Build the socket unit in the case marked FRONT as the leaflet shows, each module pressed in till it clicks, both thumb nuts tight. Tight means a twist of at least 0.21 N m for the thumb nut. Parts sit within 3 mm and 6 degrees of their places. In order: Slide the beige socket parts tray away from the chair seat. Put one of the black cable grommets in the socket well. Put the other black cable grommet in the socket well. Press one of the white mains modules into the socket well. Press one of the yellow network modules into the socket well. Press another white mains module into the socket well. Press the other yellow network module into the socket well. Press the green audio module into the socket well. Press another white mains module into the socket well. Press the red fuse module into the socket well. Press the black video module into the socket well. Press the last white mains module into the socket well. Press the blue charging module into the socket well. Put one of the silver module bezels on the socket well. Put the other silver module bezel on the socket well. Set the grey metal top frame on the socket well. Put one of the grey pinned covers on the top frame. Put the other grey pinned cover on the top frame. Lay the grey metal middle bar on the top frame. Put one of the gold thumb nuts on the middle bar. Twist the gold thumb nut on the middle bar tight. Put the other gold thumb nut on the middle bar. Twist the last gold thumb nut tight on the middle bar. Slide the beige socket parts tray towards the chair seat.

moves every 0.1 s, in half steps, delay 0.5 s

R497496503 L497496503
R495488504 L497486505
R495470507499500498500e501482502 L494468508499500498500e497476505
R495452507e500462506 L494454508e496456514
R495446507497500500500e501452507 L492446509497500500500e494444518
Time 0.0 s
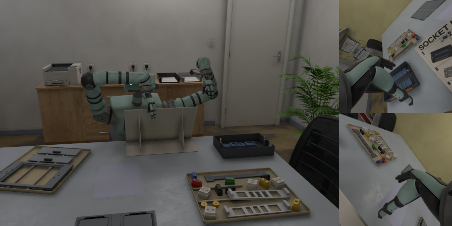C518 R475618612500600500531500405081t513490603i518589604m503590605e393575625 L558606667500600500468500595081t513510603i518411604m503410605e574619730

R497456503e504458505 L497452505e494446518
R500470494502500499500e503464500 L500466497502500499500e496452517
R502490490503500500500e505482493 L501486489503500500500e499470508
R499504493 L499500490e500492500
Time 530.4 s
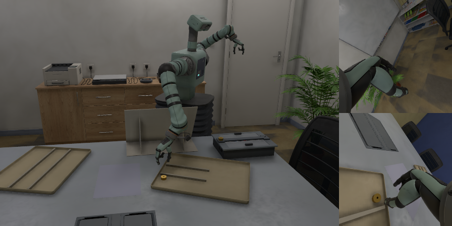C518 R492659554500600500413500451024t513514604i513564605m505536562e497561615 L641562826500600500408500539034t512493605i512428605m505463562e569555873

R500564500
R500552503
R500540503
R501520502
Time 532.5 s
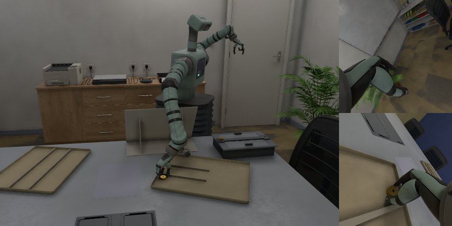C518 R492679554500600500413500451014t513521605i512559606m505536562e500581615 L641562826500600500408500539034t512493605i512428605m505463562e569555873

R530394519500522500500i502484495
R552414530503542500500t501516495m500500497
R568430537503554500500
R578438542503560500500
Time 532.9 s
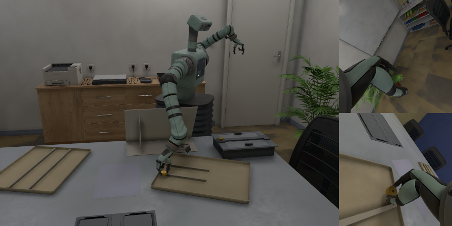C518 R492671554500600500413500451012t513522604i513556605m505536560e499575614 L641561825500600500408500539034t512493605i512428605m505463562e569555873

R580442545503560500500m500500498
R581444546500562500500
R580444547500562500500
R583444548503562500500m500501498
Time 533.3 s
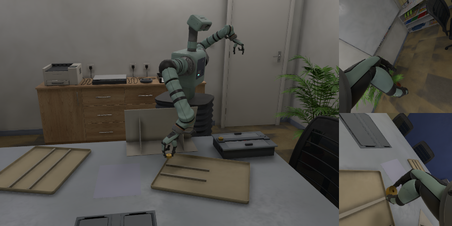C518 R500650559500600499404500471011t513522604i513556606m505536556e498557615 L641562826500600500408500539034t512493605i512428605m505463562e569555873

R581442546503562500500
R581444546502562499500
R580444547502562499500
R580444547503562500500
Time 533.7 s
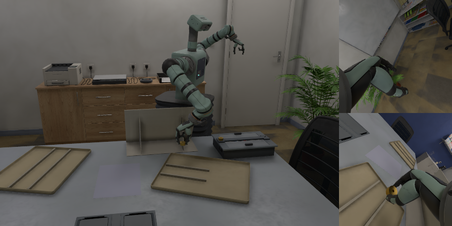C518 R518638568500600499401500516011t513522604i513556606m505536554e502556614 L641562826500600500408500539034t512493605i512428605m505463562e569555873

R580442547503562500500
R580442547502562499500
R580442547502562499500
R580442547502562499500
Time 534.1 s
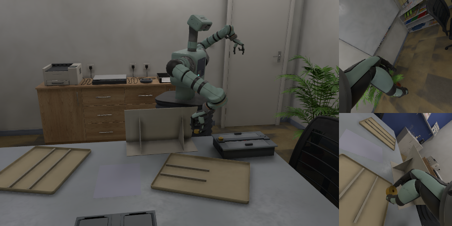C518 R536627578500600499419501559012t513522604i513556606m505537553e507557612 L641562826500600500408500539034t512493605i512428605m505463562e569555873

R580444547502562499500
R579444546502560499500
R566452541502552499500
R550462531503540497500
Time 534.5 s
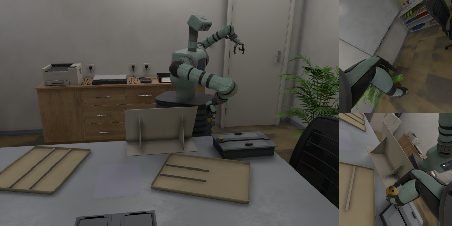C518 R553615588500600499454501589012t513522604i513556606m505537553e511557611 L641562826500600500408500539034t512493605i512428605m505463562e569555873

R527476516503524497500
hold
hold
R498496501
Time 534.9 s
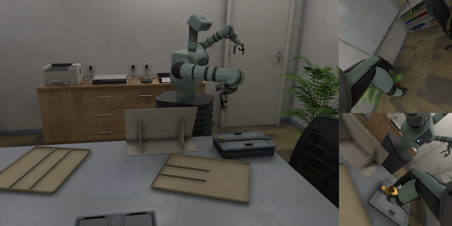C518 R571603597499600499496501600012t513522604i513556606m505537553e513559611 L641562826500600500408500539034t512493605i512428605m505463562e569555873

B500500501
B500500508
B500500520
B500500534
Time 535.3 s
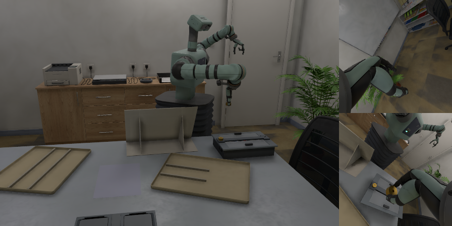C518 R576600600500600500511500599012t513522604i513556606m505537553e514560611 L641562826500600500408500539034t512493605i512428605m505463562e569555873

B500500547
B500500558
B500500566
B500500570
B500500572
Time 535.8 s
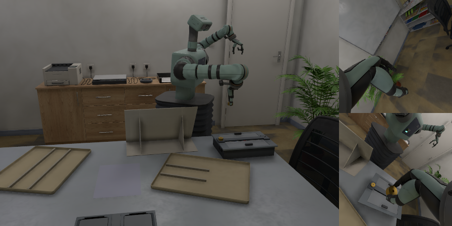C518 R580600601500600501508499600012t513522604i513556606m505537553e518560610 L639562829500600500407500537034t512493605i512428605m505463562e565555874

B500500570
B500500565
B500500556
B500500546
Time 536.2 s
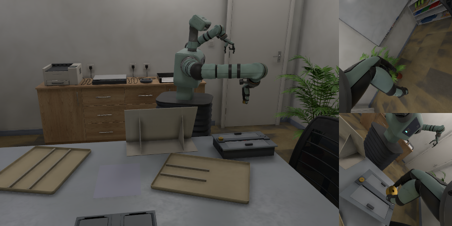C518 R604600611500600501491499600012t513522604i513556606m505537553e541560609 L623562845500600500402500520034t512493605i512428605m505463562e543555877

B500500533
B500500519
hold
hold
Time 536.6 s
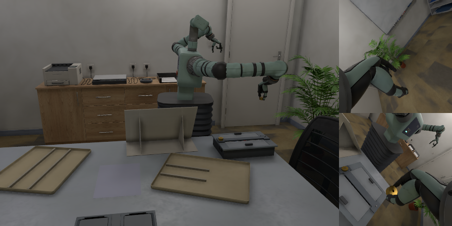C518 R630600628500600501470499596012t513522604i513556606m505537553e569560613 L600562861500600500400500500034t512493605i512428605m505463562e515555876

hold
hold
hold
R497524500
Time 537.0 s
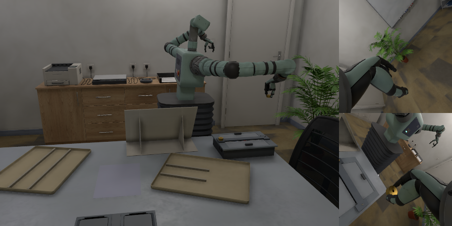C518 R642600639500600500460499592012t513522604i513556606m505537553e583560617 L588562867500600500401500489034t512493605i512428605m505463562e502555873

R497556500
R497582500
R497598500
R499604498
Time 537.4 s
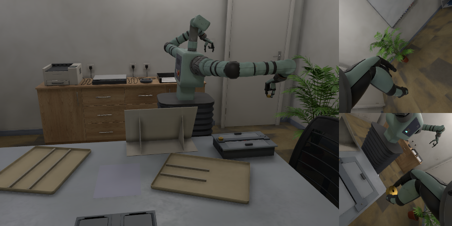C518 R642600639500600501460499592012t513522604i513556606m505537553e583560617 L587562867500600500401500489034t512493605i512428605m505463562e502555873

R499604498499500498500
R497604500
R496602501
R498586501
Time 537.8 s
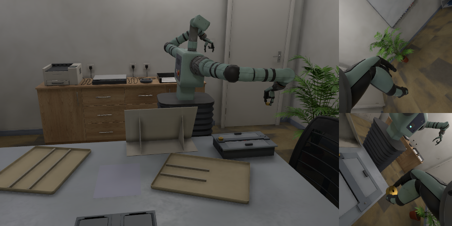C518 R642614639499600501460499592012t513522604i513556606m505537553e583565617 L587562867500600500401500489034t512493605i512428605m505463562e502555873

R498564501
R497534500
R497508500
hold
